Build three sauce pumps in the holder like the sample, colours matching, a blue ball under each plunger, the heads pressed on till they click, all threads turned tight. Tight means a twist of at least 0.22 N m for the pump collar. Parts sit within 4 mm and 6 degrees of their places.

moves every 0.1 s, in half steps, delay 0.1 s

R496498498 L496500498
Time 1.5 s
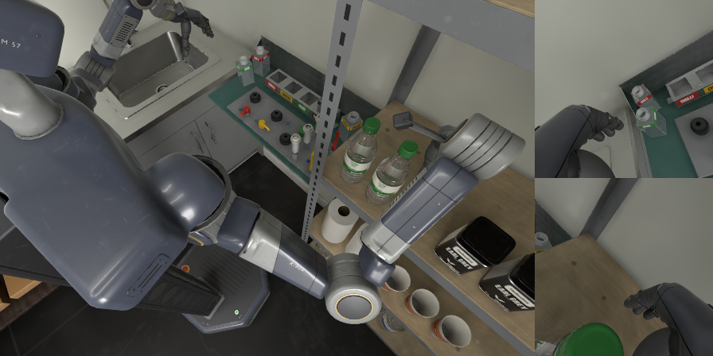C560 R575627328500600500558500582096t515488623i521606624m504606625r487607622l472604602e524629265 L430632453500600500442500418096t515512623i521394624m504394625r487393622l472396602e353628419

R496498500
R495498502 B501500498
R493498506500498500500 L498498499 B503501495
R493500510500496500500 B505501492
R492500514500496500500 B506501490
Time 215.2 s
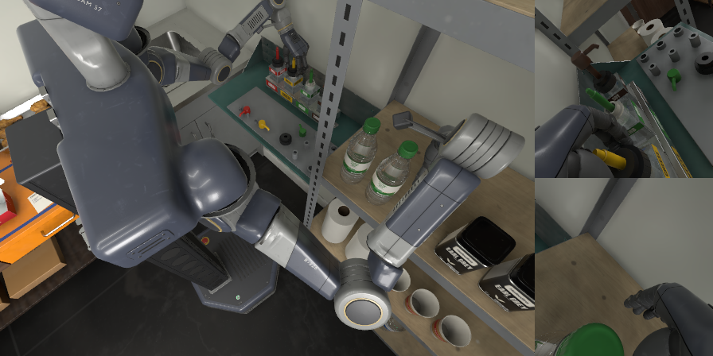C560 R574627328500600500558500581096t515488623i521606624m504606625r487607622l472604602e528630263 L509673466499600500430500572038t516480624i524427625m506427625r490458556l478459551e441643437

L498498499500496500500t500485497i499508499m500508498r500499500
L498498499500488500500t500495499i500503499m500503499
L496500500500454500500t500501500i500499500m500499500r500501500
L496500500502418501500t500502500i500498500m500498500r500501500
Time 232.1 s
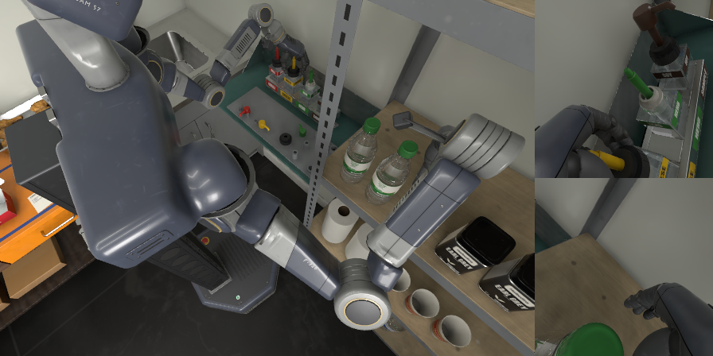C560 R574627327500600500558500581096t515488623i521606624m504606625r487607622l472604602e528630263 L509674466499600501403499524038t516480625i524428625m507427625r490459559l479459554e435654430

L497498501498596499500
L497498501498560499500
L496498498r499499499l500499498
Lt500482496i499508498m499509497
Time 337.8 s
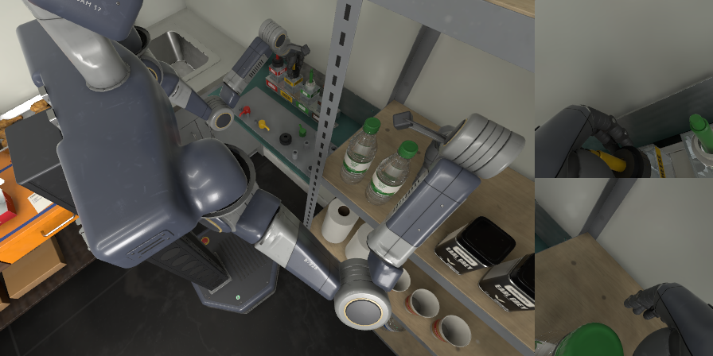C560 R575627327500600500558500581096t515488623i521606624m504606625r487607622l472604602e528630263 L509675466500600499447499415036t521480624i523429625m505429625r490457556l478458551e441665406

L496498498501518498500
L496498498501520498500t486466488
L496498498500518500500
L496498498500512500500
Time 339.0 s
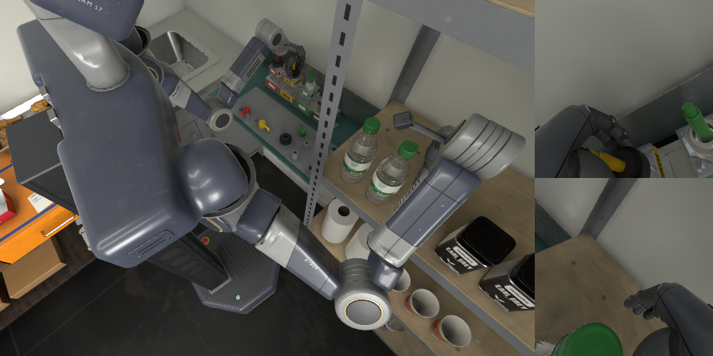C560 R575627327500600500558500581096t515488623i521606624m504606625r487607622l472604602e528630263 L509675466501600500438500422036t521479624i524428625m506428625r490457556l478458551e440665406

Lt490469490i499516496m500513496
Lt493486497i500507499m501506498
Lt500501500i499500500m501500500
Lt500502500i499498500m501499500
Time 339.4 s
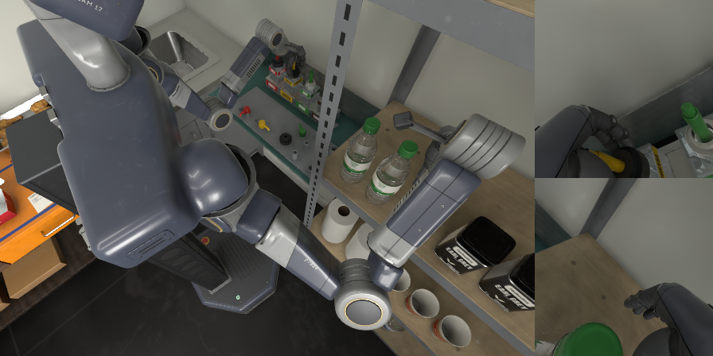C560 R575627327500600500558500581096t515488623i521606624m504606625r487607622l472604602e528630263 L510675466500600500437500422036t521479624i525428626m505427625r490457556l478458551e440665406

L495498502t500503500i499497500m500498500
L497496501t499504500i500496500m500497500
L497484501t497509500i500490500m500491500r500501502l500501501
L497466501t496516500i500484500m500483500r500502506l501502505
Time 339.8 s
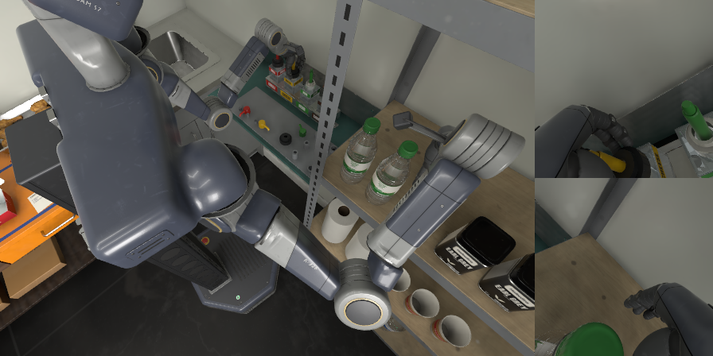C560 R574627327500600500558500581096t515488623i521606624m504606625r487607622l472604602e528630263 L509674466500600500436500423044t521484624i524424626m506424625r490457556l478458551e440665407

L497438501t495512500i500487500m500487500r500501504l500502503
L497416497m501492500r501503504l501502505
L494414480500498500500r501502504l500500503
L490428458500496500500t499500500
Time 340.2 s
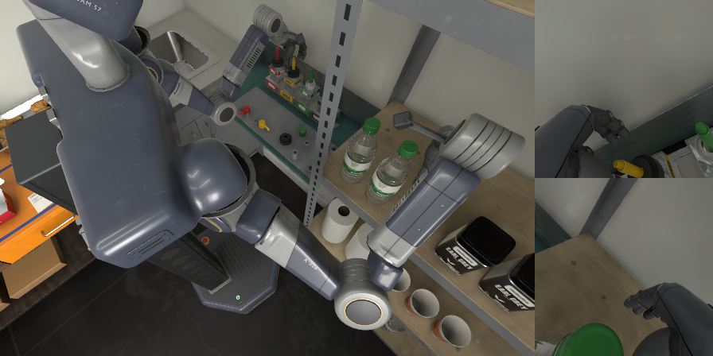C560 R575627328500600500558500581096t515488623i521606624m504606625r487607622l472604602e528630263 L509660465501600500436501423072t516497625i524410626m506410626r490460561l478461556e446660411

L487468431500492500500t499500500r500500502l500500502
L483506411499490502500r499499503l501501502
L481526401499490502500
L479532401500490500500
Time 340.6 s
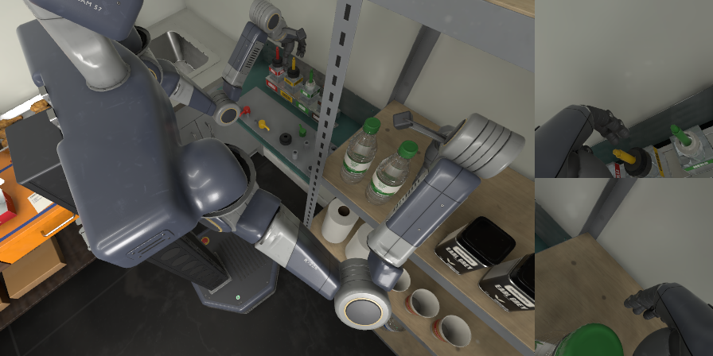C560 R575627327500600500558500581096t515488623i521606624m504606625r487607622l472604602e528630263 L507655449500600500441500419072t515497624i524410626m507409626r490460565l479461559e445664404

L481534401500490500500
L482536404497488501500
L483544411497488501500
L484556418500490500500
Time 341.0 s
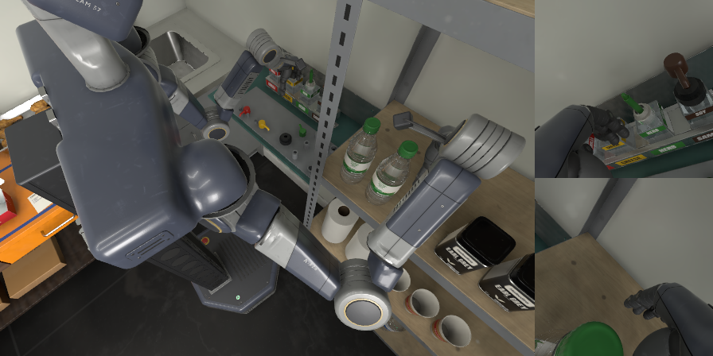C560 R575627327500600500558500581096t515488623i521606624m504606625r487607622l472604602e528630263 L503663427501600500448500414072t515497624i524410626m507409626r490460566l479461559e436670394

L486572430500492500500
L487584441
L487586450
L489578456
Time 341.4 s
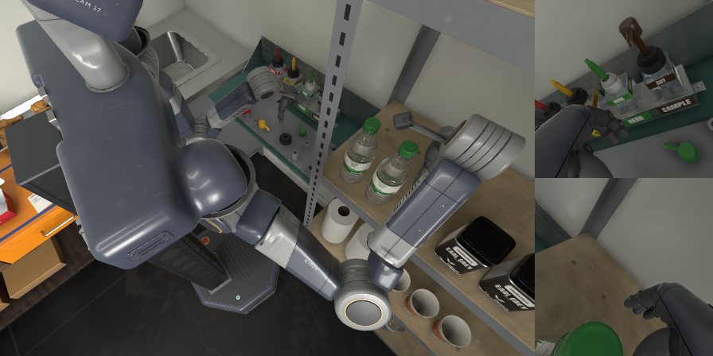C560 R575627327500600500558500581096t515488623i521606624m504606625r487607622l472604602e528630263 L500680412501600500452501412072t515497624i524410626m507409626r490460566l479461559e421674388

L491558465
L495538478
L496518489500498500500
L497506497
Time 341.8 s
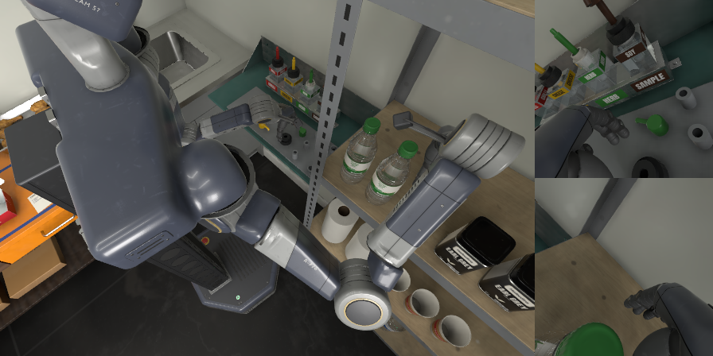C560 R575627327500600500558500581096t515488623i521606624m504606625r487607622l472604602e528630263 L499691406500600500452500412072t515497624i524410626m507409626r490460566l479461559e416675387

hold
hold
L497508501t500496500i500503500m500504500
L497520501498500499500t500495500i500504500m500505500
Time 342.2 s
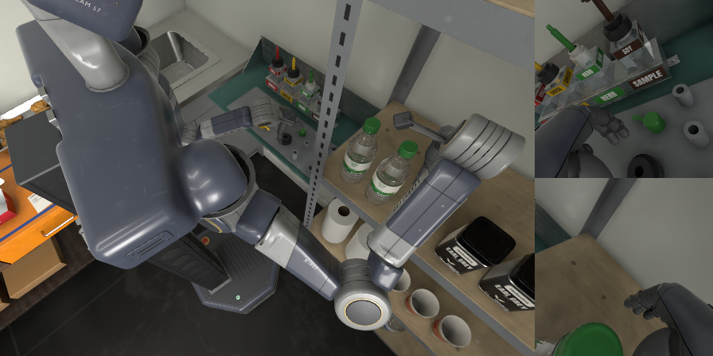C560 R575627327500600500558500581096t515488623i521606624m504606625r487607622l472604602e528630263 L499692405500600500453500412072t515497624i524410626m507409626r490460566l479461559e415675386

L497530501m500505500
L497534501t500496500i500504500m500505500
L496530500t500496500i500504500m500505500
L496522500t500496500i500504500m500505500
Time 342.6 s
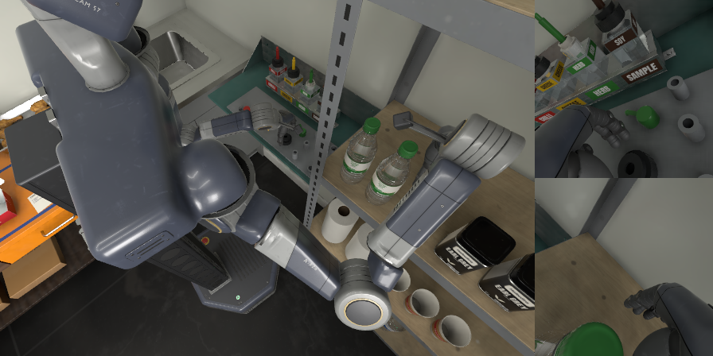C560 R575627327500600500558500581096t515488623i521606624m504606625r487607622l472604602e528630263 L499698405500600499453500412061t515492624i524415626m507416626r490460566l479461559e412675386

L497512501t500496500i500504500m500505500
Lt500496500i500505500m500506500
Lt500496500i500505500m500506500
Lt500496500i500505500m500506500
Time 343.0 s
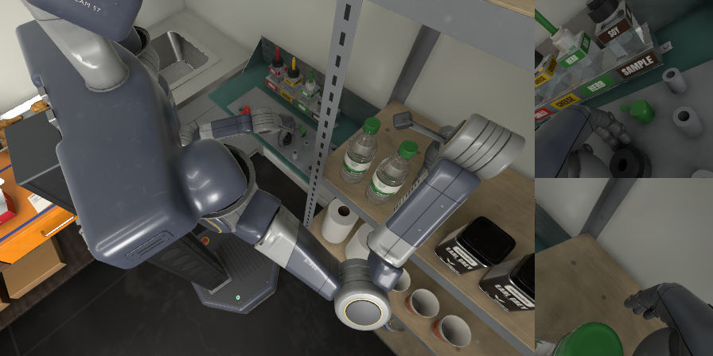C560 R575627327500600500558500581096t515488623i521606624m504606625r487607622l472604602e528630263 L499701405500600500453500412051t515487624i524420626m506423626r490460566l479461559e411675386

Lt500496500i500505500m500506500
Lt500496500i500506500m500506500
Lt500496500i500506500m500503500
Lt499501500i500506500m500500499
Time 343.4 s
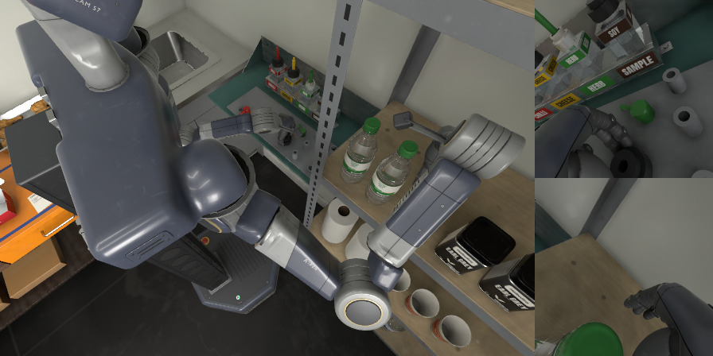C560 R575627327500600500558500581096t515488623i521606624m504606625r487607622l472604602e528630263 L499701405500600500453500412042t516484625i524427626m506428626r490460566l479461559e411675386

Lt500499500i500502500m500502499
Lt500493499i499503499m500505498r500500499
L497498501t501486498i499504498m500507498r500500497l500500497
L499484502500498500500t501489499i499504499m500505499l501500497
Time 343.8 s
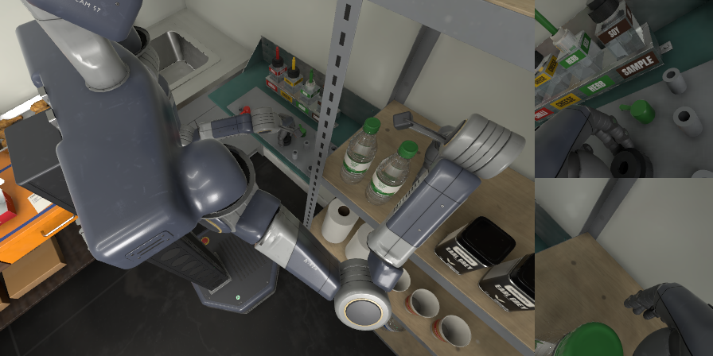C560 R575627327500600500558500581096t515488623i521606624m504606625r487607622l472604602e528630263 L499701405500600500453500412040t515485625i524429626m506430625r490460566l479461559e412675386

L500464504500496500500t501488498m500505499r500500497
L507440514500490500500i499505499r500500497l501499497
L514422528500482500500m500506498
L522416543500476500500r500500497
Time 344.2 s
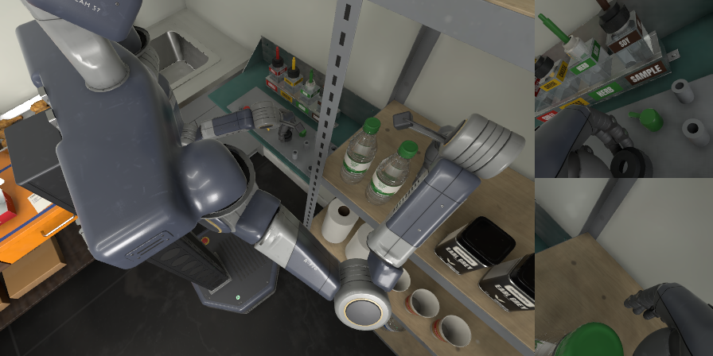C560 R574627327500600500558500581096t515488623i521606624m504606625r487607622l472604602e528630263 L501691408500600500458500409039t515483624i524428625m507429625r490460562l479460555e421674387

L526418554500472500500i500506499m499507498r500499497l500500498
L531422562500470500500t501488498l500500498
L534428566500470500500t501487498r500499497l500500498
L536430571500472500500l500499498
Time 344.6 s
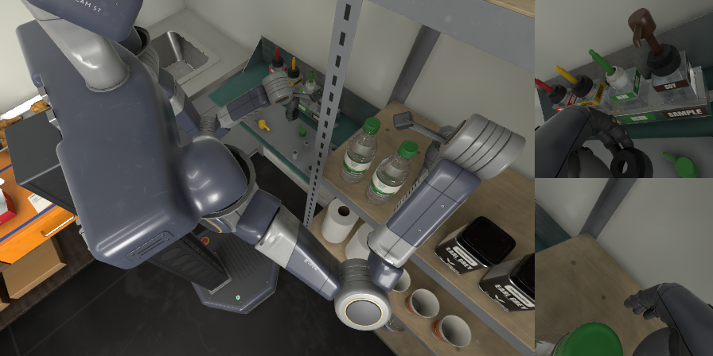C560 R575627327500600500558500581096t515488623i521606624m504606625r487607622l472604602e528630263 L508674420501600500479500402039t516483624i524429625m506430625r490459559l479460553e441668392

L536432571500472500500i499506499r500499498
L536432571500470500500
L536434571501470498500t501486498r500499499l500499499
L536442571501474498500m500507498r500499499
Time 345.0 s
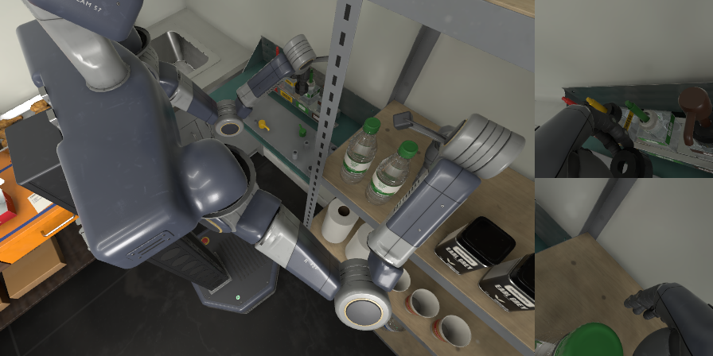C560 R575627327500600500558500581096t515488623i521606624m504606625r487607622l472604602e528630263 L516659435500600499501499400039t516483624i524429625m506430625r490459557l478459551e459655399

L534456566500478500500t501485498i499507499
L523484550500486500500m500508498r499499499
L514508533503494499500t500485498
L504510515
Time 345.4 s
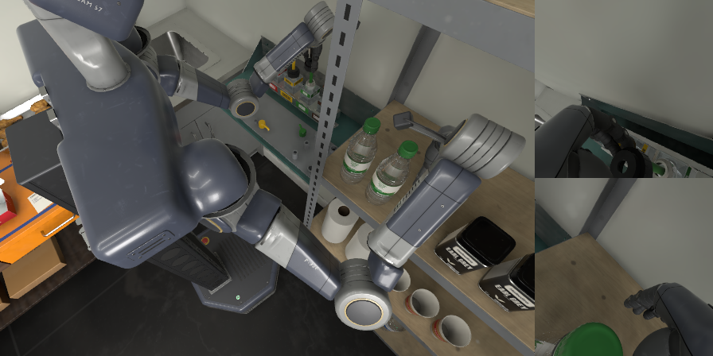C560 R575627327500600500558500581096t515488623i521606624m504606625r487607622l472604602e528630263 L523652448500600499515499401039t516483624i524429626m506430625r490458556l478458550e466646403

L498502504
hold
hold
hold
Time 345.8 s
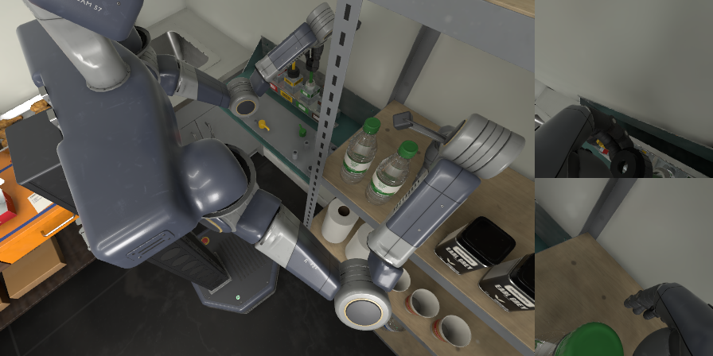C560 R575627327500600500558500581096t515488623i521606624m504606625r487607622l472604602e528630263 L524653449500600500515500401039t515483624i524429626m506430625r490457556l478458550e466646403

L497504501
L496508500
L496512500499500502500
L496510500
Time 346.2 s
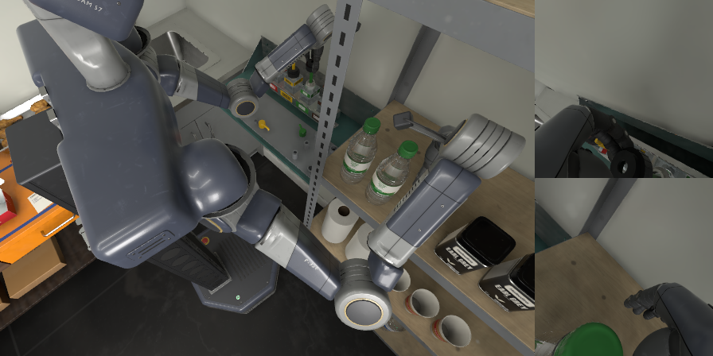C560 R575627327500600500558500581096t515488623i521606624m504606625r487607622l472604602e528630263 L524655449500600500515500401039t515483624i524429626m506430625r490457556l478458550e465647403

L496510500
L496510500
L497510501
L497508501
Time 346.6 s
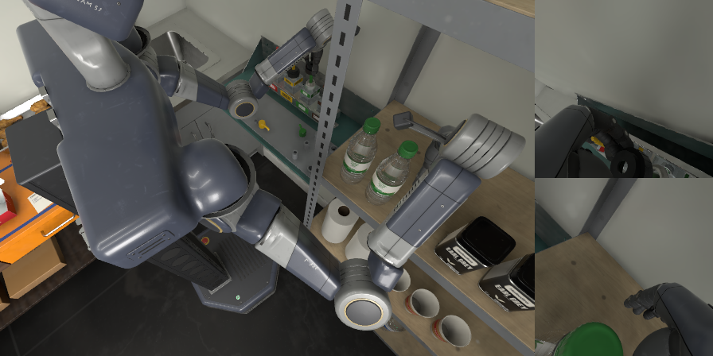C560 R575627327500600500558500581096t515488623i521606624m504606625r487607622l472604602e528630263 L524657449500600500515500401039t515483624i524429626m506430625r490457556l478458550e464648403

L497508501
L496510500
L496510500
L496510500
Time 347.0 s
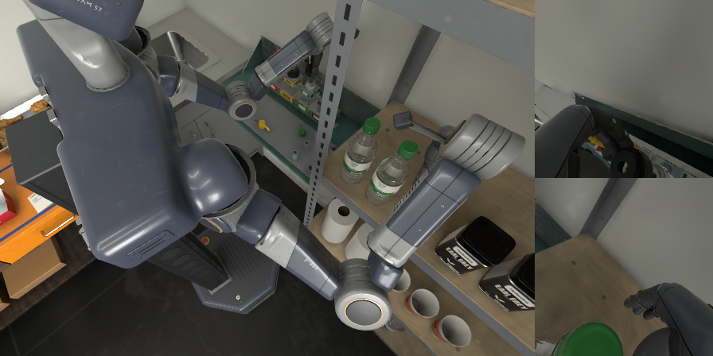C560 R575627327500600500558500581096t515488623i521606624m504606625r487607622l472604602e528630263 L524660449499600500515500401039t515483624i524429626m506430625r490457556l478458550e463649402

L497510501
L497508501
L497508501
L496510498
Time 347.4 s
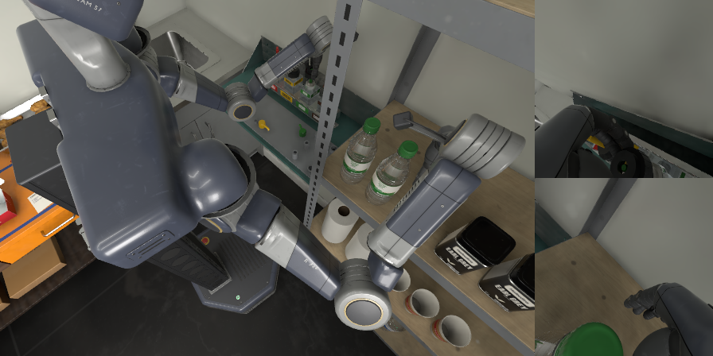C560 R575627327500600500558500581096t515488623i521606624m504606625r487607622l472604602e528630263 L524662449499600500515500401039t515483624i524429626m506430625r490457556l478458550e463650402

L496510498
L496508500
L497506501
L497506501
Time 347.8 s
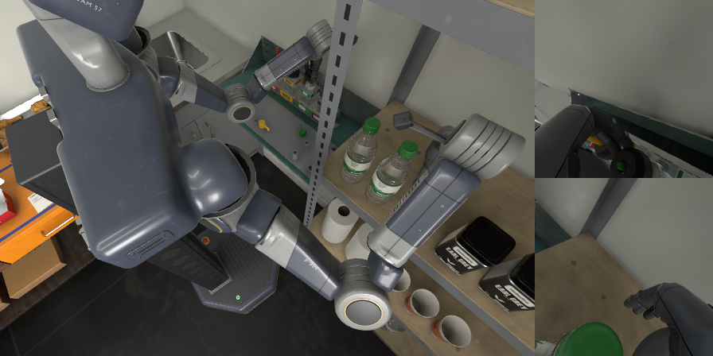C560 R575627327500600500558500581096t515488623i521606624m504606625r487607622l472604602e528630263 L524664449499600500515500401039t515483624i524429626m506430625r490457556l478458550e462650402

L497506501
L496508500
L496508500
L497506501
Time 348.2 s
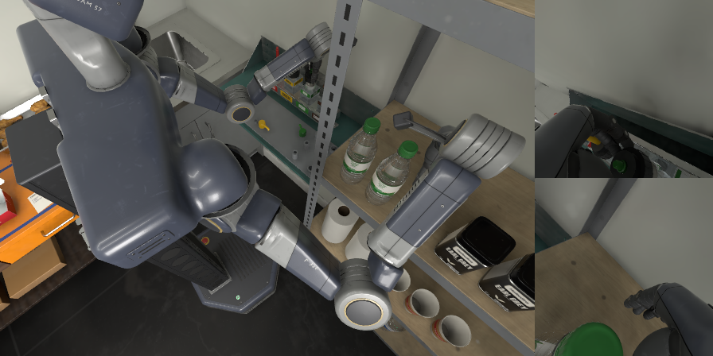C560 R575627327500600500558500581096t515488623i521606624m504606625r487607622l472604602e528630263 L524666449499600500515500401039t515483624i524429626m506430625r490457556l478458550e461651401

L497506501
L497508501
L497508501
L496508500
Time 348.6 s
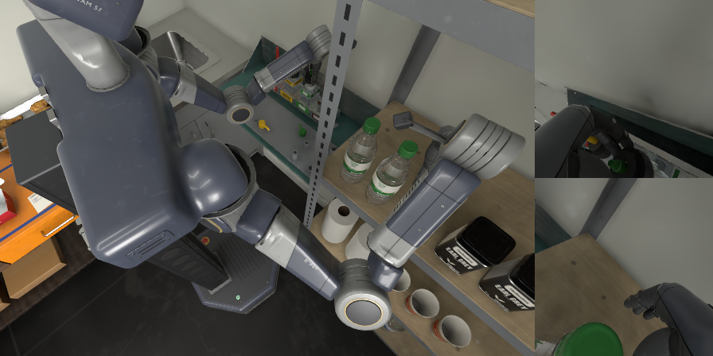C560 R575627327500600500558500581096t515488623i521606624m504606625r487607622l472604602e528630263 L524668449499600500515500401039t515483624i524429626m506430625r490457556l478458550e461652401

L496508500
L497508501
L497508501
L497508501
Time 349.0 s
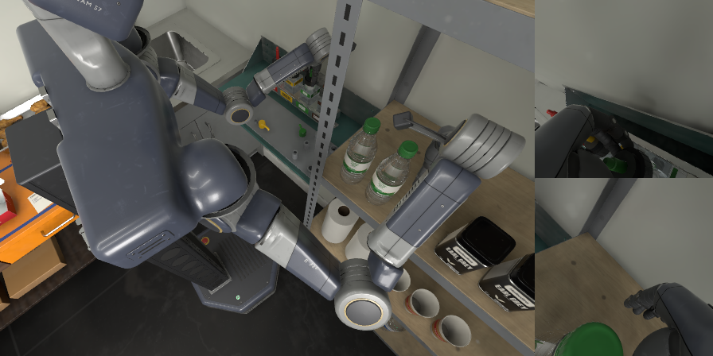C560 R575627327500600500558500581096t515488623i521606624m504606625r487607622l472604602e528630263 L524670449499600500515500401039t515483624i524429626m506430625r490457556l478458550e460653401

L496508500
L496508500
L498508499
L498508499
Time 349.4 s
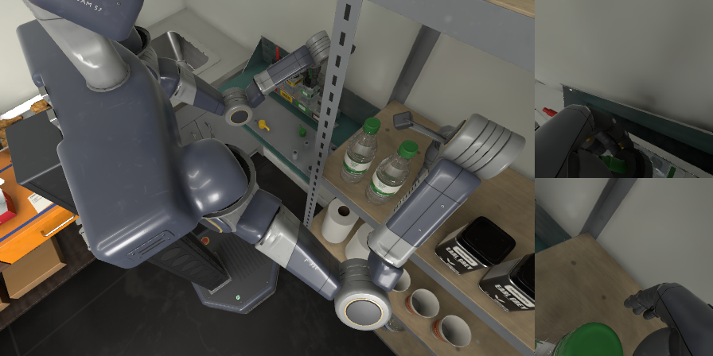C560 R575627327500600500558500581096t515488623i521606624m504606625r487607622l472604602e528630263 L524672449500600500515500401039t515483624i524429626m506430625r490457556l478458550e460653401

L496506500
hold
L496502498
hold
L496502498497508501500t501483497i499509498m501509497
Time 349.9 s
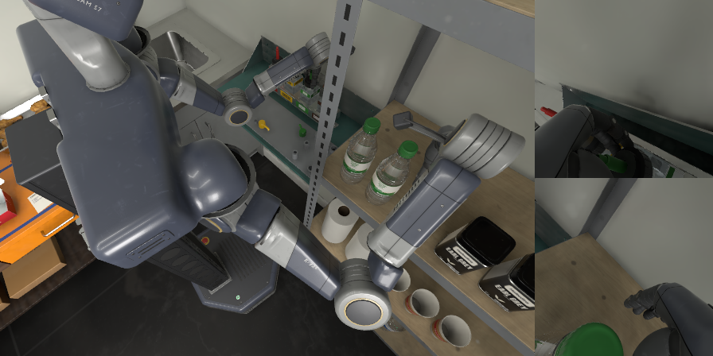C560 R575627327500600500558500581096t515488623i521606624m504606625r487607622l472604602e528630263 L524672449500600500515500401039t515483624i524429626m506430625r490457556l478458550e459653401

L498502499498546499500t501480496i499510497m500511496
L500502500499588497500
L499502497499608497500t501479496
L499502497498612499500
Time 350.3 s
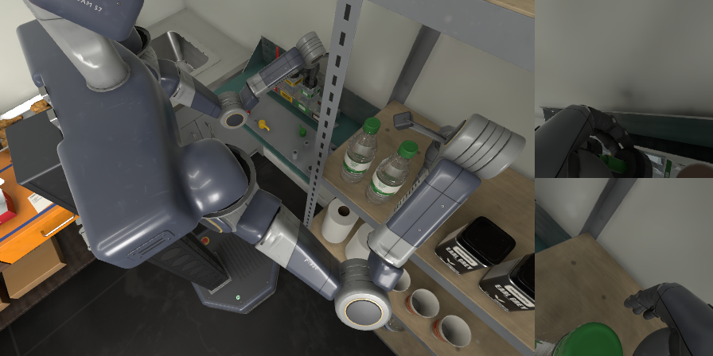C560 R575627327500600500558500582096t515488623i521606624m504606625r487607622l472604602e528630263 L524673450500600499472499404038t515483624i524429625m506430625r490457556l478458550e450661402

L496502498500614500500
L496502498500614500500
L496502498498612499500
L495502498498612499500
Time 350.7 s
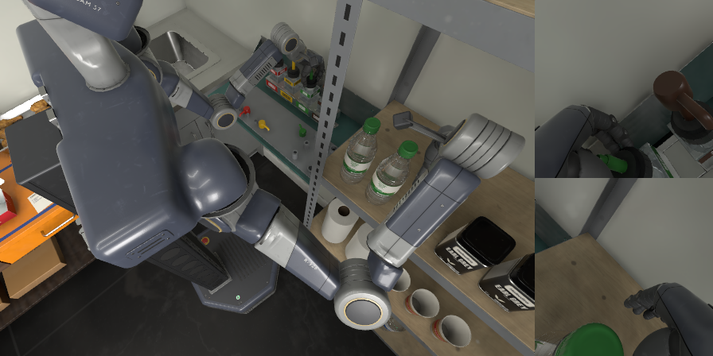C560 R575627327500600500558500581096t515488623i521606624m504606625r487607622l472604602e528630263 L525673449499600500410499457038t515483625i524429625m506430625r490457556l478458550e444662409

L494502499498612499500
L493502501498612499500
L493502501498612499500
L493502501498606499500
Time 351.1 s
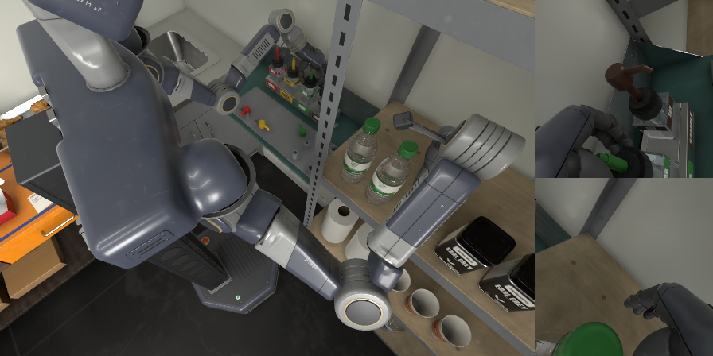C560 R575627327500600500558500581096t515488623i521606624m504606625r487607622l472604602e528630263 L525673449499600500408499539038t516483625i524429625m506430625r490457556l478458550e449652422

L493500501498566499500
L493500501500524500500
L496500500500504500500
hold
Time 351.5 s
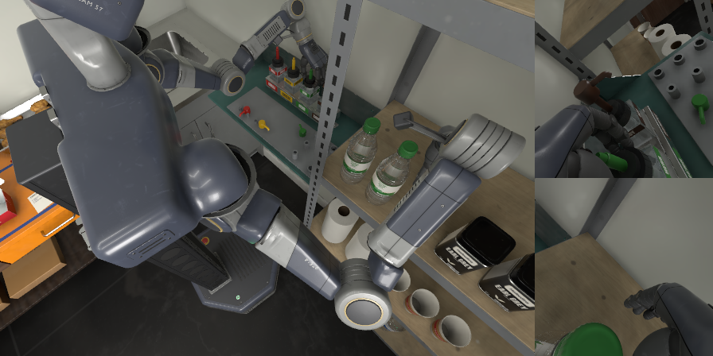C560 R575627327500600500558500581096t515488623i521606624m504606625r487607622l472604602e528630263 L524673449499600500430499572038t516483625i524429625m506430625r490457556l478458550e452645426

L495500502
Lt500484497i499507499m501508498
L496500500500498500500t500495499i499503499m500503499
L496500500500488500500t500501500i500499500m500499500
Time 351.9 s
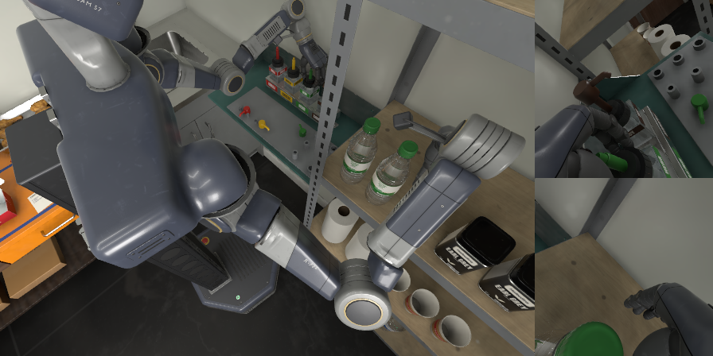C560 R575627327500600500558500581096t515488623i521606624m504606625r487607622l472604602e528630263 L524673449499600500430500571038t515483624i524429625m506430625r490457556l478458550e452645426

L496502500500454500500t500502500i500498500m499498500
L496502500502418501500t501503500i500497500m500497500
L496500498500402500500t501503500i500497500m500497500
L498496499500398500500
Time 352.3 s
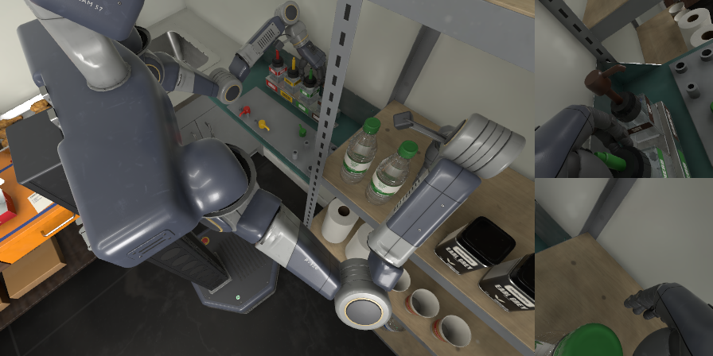C560 R575627328500600500558500581096t515488623i521606624m504606625r487607622l472604602e528630263 L524673449499600500406499535044t515486624i524426625m506426625r490457556l478458550e446656418

L500498500500398500500t500501500
L500498500500398500500t500499500
L500500500500400500500t500499500
L500500500502400501500i500499500m500499500r500500501
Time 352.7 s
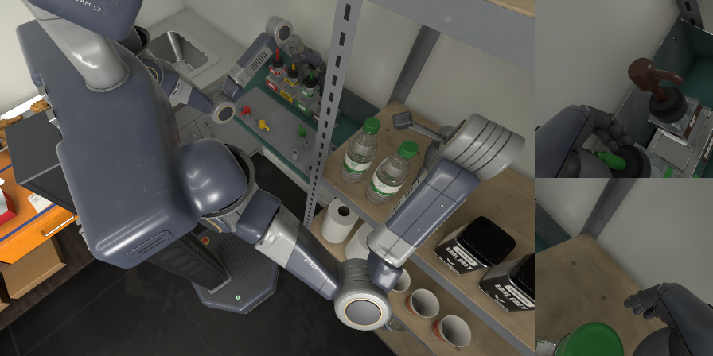C560 R575627327500600500558500581096t515488623i521606624m504606625r487607622l472604602e528630263 L524673449499600499408499460047t516487624i524425625m506425625r490457556l478458550e443663408

L498500499502398501500t500499500i500498500m500497500r500501502l500501501
L498498499500398500500t499498500r500502506l501502505
L497498501500398500500r500501504l501503505
L499498502499398502500r500501507l501501506
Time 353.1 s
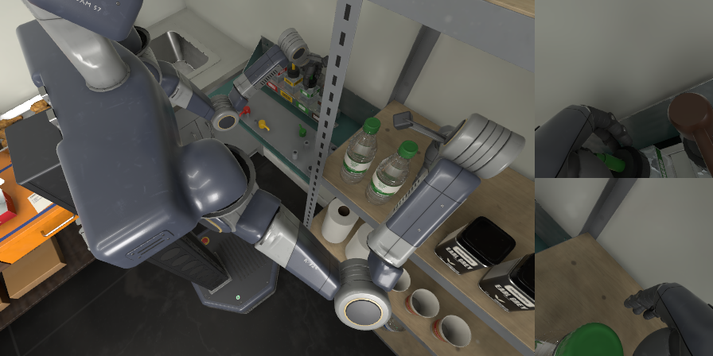C560 R575627327500600500558500581096t515488623i521606624m504606625r487607622l472604602e528630263 L524673449501600499462499408048t515485624i524423625m506423625r490459559l478460553e451660402

L499500502499398502500
L497500501502406501500r500501504l500500503
L496498500502442501500r500500502
L496496498500480500500l500500501
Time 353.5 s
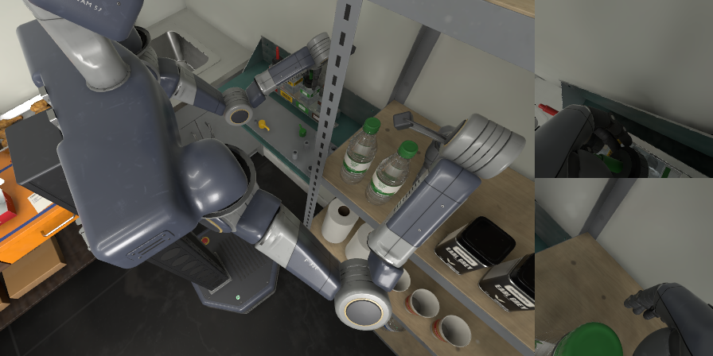C560 R575627327500600500558500581096t515488623i521606624m504606625r487607622l472604602e528630263 L525673450501600500531500405047t515485624i524423625m506422625r490460565l478461558e463650401

L494498499l501500501
hold
Lt500495500i500503500m500504500
L497500501500504500500i500504500m500505500
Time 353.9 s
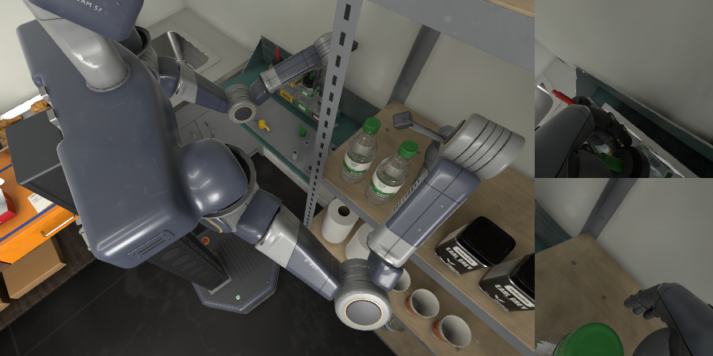C560 R574627327500600500558500581096t515488623i521606624m504606625r487607622l472604602e528630263 L524673449501600500534500406047t515484624i524423625m506422625r490460566l479461559e463650401

L497500503500514500500t500495500i500504500
L497500503500546500500t500501500i500504500m501500500
L497500501499582502500t500499500i500500501m501500500
L496500500500598500500t500490498i499502500m500504499r500500499l500500499
